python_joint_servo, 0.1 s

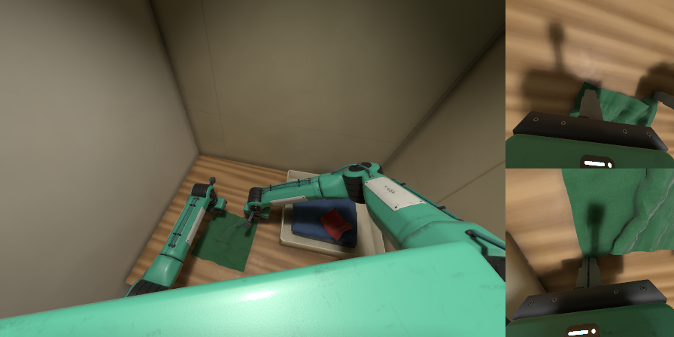R joints 55 20 -107 78 56 -58 -82, 498 -88 14, 3 -2 -100, 41 91 0, 1. L joints 15 2 -23 74 17 -78 -2, 558 83 31, 8 -19 -98, -39 -91 15, 0. Torso joints 896. Base. Head -9 52. Camera 130 -12 880, 61 -9 -79, -15 -99 0
right.servo_j([0.953, 0.355, -1.867, 1.361, 0.974, -1.016, -1.435])
right.gripper.move(0.001)
left.servo_j([0.268, 0.039, -0.409, 1.287, 0.291, -1.367, -0.033])
left.gripper.move(0.000)
torso.move(0.896)
base.move(0.000, 0.000, 0.000)
head.move(-0.151, 0.902)

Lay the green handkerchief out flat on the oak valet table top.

right.servo_j([0.951, 0.353, -1.868, 1.356, 0.975, -1.014, -1.437])
right.gripper.move(0.005)
left.servo_j([0.272, 0.037, -0.409, 1.279, 0.292, -1.369, -0.033])
head.move(-0.149, 0.905)
